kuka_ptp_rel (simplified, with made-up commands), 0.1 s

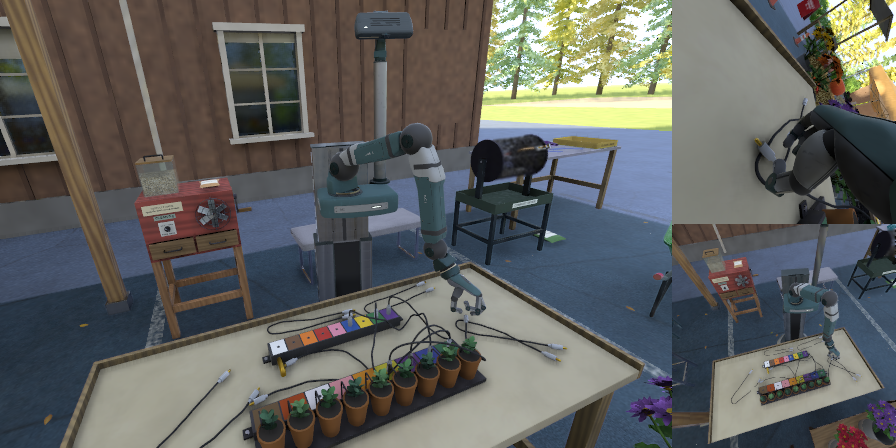R joints -36 63 108 -33 -31, 497 316 31, 30 -16 -94, 50 87 1, 12, tips 17 27 106, 18 65 107, 6 44 74. Torso joints 792. Base. Camera 1317 -181 712, -93 10 -37, 13 99 -5

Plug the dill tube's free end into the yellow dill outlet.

PTP_REL {A1 -0.03, A2 1.11, A3 -0.78, A4 -0.46, A5 -0.19}
GRIP(7.0)
SET_thumb({thumb_x 0.8, thumb_y 2.6, thumb_z 0.1})
SET_index({index_x 0.9, index_y -1.1, index_z -0.2})
